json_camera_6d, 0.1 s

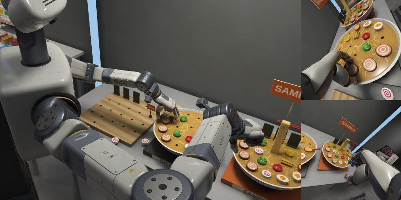R 288 142 838, 15 75 64, 85 -43 30, 35, tips 15 22 125, 24 71 125, 7 71 125, -10 40 66, -22 39 60. L 75 93 1269, -3 82 57, -100 -5 2, 48, tips 14 -17 124, 24 -80 125, 7 -79 125, -10 -41 59, -22 -40 53. Base. Camera 888, 3 -83 -56
{"right": {"position": [0.288, 0.142, 0.838], "rotation": [-0.501, -0.500, 0.707, 0.853, -0.426, 0.303], "gripper": 0.035, "thumb": [0.015, 0.022, 0.125], "index": [0.024, 0.071, 0.125], "middle": [0.007, 0.071, 0.125], "ring": [-0.010, 0.040, 0.066], "little": [-0.022, 0.039, 0.060]}, "left": {"position": [0.075, 0.093, 1.269], "rotation": [-0.046, 0.564, -0.825, -0.998, -0.051, 0.021], "gripper": 0.048, "thumb": [0.014, -0.017, 0.124], "index": [0.024, -0.080, 0.125], "middle": [0.007, -0.079, 0.125], "ring": [-0.010, -0.041, 0.059], "little": [-0.022, -0.040, 0.053]}, "base": [0.000, 0.000, 0.000]}

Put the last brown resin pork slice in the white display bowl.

{"right": {"position": [0.288, 0.142, 0.838], "rotation": [-0.501, -0.500, 0.707, 0.853, -0.426, 0.303], "gripper": 0.035, "thumb": [0.015, 0.021, 0.125], "index": [0.024, 0.071, 0.125], "middle": [0.007, 0.071, 0.125], "ring": [-0.010, 0.040, 0.065], "little": [-0.021, 0.039, 0.059]}, "left": {"position": [0.075, 0.094, 1.269], "rotation": [-0.046, 0.564, -0.825, -0.998, -0.051, 0.020], "gripper": 0.057, "thumb": [0.015, -0.011, 0.124], "index": [0.024, -0.083, 0.125], "middle": [0.006, -0.081, 0.125], "ring": [-0.010, -0.040, 0.062], "little": [-0.022, -0.040, 0.058]}, "base": [0.000, 0.000, 0.000]}
